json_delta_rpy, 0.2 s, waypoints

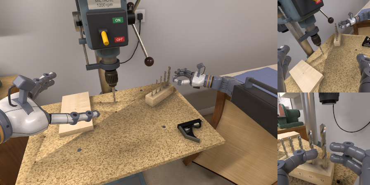R 846 -215 1008, 70 71 -4, 71 -70 0, 20, tips 0 -19 129, 12 18 131, -12 18 131. L 581 231 1173, 71 -65 -28, -70 -60 -38, 126, tips 0 75 145, 12 -74 147, -12 -74 147. Camera 229 169 1401, 78 -25 -57, -32 -95 -2

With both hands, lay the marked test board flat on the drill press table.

{"right": {"position": {"x": -6.3, "y": -6.3, "z": 14.0}, "rotation": {"roll": 0.0, "pitch": -0.1, "yaw": 0.0}, "grip": 0.17, "thumb": {"thumb_x": 0.0, "thumb_y": -0.8, "thumb_z": 0.1}, "index": {"index_x": 0.0, "index_y": 0.3, "index_z": -0.6}, "middle": {"middle_x": 0.0, "middle_y": 0.3, "middle_z": 0.1}}, "left": {"position": {"x": -0.1, "y": 0.4, "z": 0.0}}}
